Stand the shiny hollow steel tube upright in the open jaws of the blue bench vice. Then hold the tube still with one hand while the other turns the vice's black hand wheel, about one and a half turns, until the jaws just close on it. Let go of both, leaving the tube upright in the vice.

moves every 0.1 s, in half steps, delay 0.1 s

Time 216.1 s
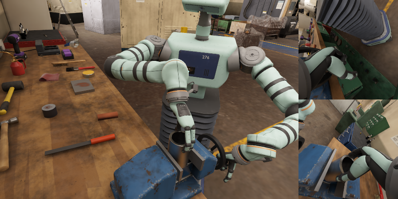C531 R526592349496600495524496403058t513501605i519571606m504573606e467563422 L571641358481594470547482413003t513485605i515468551m501470555e646593392

R501494504 L513446483i504495500m505495498
L506450494i504493504m505493501
L503452501i503493504m504492502
L498458507i501493504m503493502
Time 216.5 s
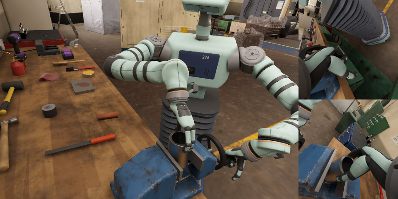C531 R526592348496600495524496403058t513501605i519571606m504573606e467563422 L573632354481594470547482414008t513485605i519464553m505465554e647587389

L496464512i499495502m501496501
L493468517i497499500m499500500
L492472518i496502496m496504497
L493480515i496503495m496506495
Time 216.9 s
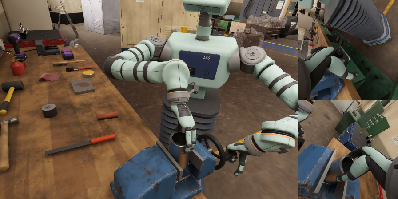C531 R527592348496600495524496403058t513501605i519571606m504573606e467563422 L573626354481594471547482413009t513485605i518463556m506464555e648583388

R500494506 Li496502494m495506494
Li498502493m495504495
L499494504i501500495m498501498
Li505498499m502497501
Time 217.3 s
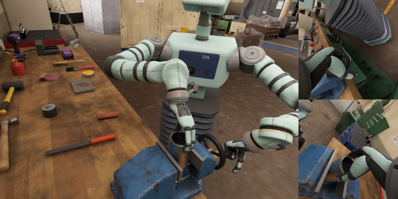C531 R526592348496600494524496403058t513501605i519571606m504573606e467563422 L572625355481594470547482413004t513485605i514467550m500470551e648583388

R501494504t504541493i498473494m500483496 Li504495502m505493503
R501498504t502520500i498487499m500491499 L504494505i501498501m501498501
Rt499500500i500501500m501500500 L508494510i498501499m497503499
Rt500499500m501501500 L513494512t499501500m497503499
